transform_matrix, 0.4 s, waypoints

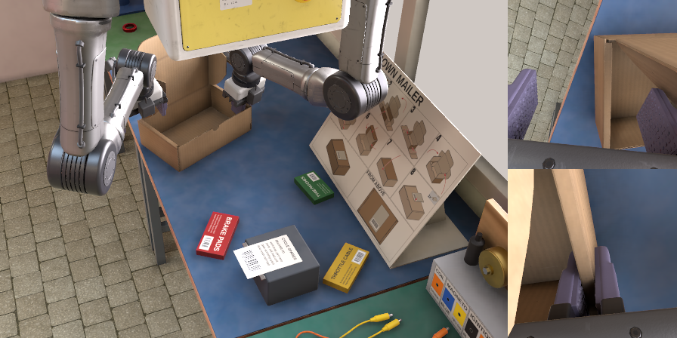R 367 -115 912, 19 8 -98, 40 -92 0, 9. L 326 145 985, 32 -2 -95, 21 -97 9, 94. Base. Camera -941 333 1916, 71 -26 -66, -35 -94 0
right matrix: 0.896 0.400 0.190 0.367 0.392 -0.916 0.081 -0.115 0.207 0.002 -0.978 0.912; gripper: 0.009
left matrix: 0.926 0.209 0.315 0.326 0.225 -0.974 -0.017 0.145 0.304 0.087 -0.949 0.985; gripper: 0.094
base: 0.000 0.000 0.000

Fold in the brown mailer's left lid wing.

right matrix: 0.892 0.409 0.192 0.366 0.401 -0.912 0.082 -0.115 0.208 0.004 -0.978 0.912; gripper: 0.000
left matrix: 0.926 0.208 0.314 0.371 0.223 -0.975 -0.014 0.141 0.303 0.083 -0.949 0.979
